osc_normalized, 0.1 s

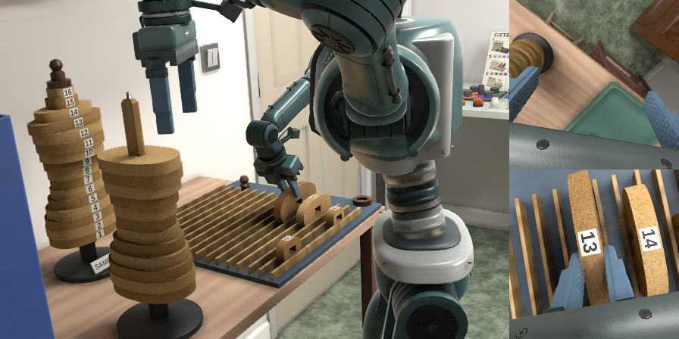R 258 -374 95, -23 -46 -86, -90 43 1, 21. L 316 327 468, 0 0 -100, 0 100 0, 110. Base. Camera 64 1143 654, 18 -94 -31, -98 -16 -8

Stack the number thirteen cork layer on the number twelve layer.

[-0.001, 0.005, 0.054, 0.014, 0.004, -0.014, 1.00, 0.000, 0.000, 0.000, 0.000, 0.000, 0.000, -1.00, 0.000, 0.000, 0.000]
